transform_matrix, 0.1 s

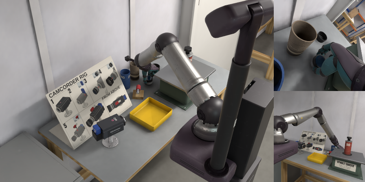R 623 -342 32, 0 0 -100, 17 -99 0, 42, tips 15 17 124, 24 74 125, 6 75 125, -10 40 64, -21 39 58. Camera -327 972 1298, 47 -60 -64, -78 -62 0
matrix: 0.985 0.170 -0.003 0.623 0.170 -0.985 0.001 -0.342 -0.003 -0.001 -1.000 0.032; gripper: 0.042; thumb: 0.015 0.017 0.124; index: 0.024 0.074 0.125; middle: 0.006 0.075 0.125; ring: -0.010 0.040 0.064; little: -0.021 0.039 0.058

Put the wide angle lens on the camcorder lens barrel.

matrix: 0.985 0.170 -0.003 0.623 0.170 -0.985 0.000 -0.342 -0.003 -0.001 -1.000 0.036; gripper: 0.027; thumb: 0.018 0.054 0.113; index: 0.022 0.056 0.121; middle: 0.006 0.057 0.119; ring: -0.010 0.040 0.061; little: -0.020 0.039 0.055
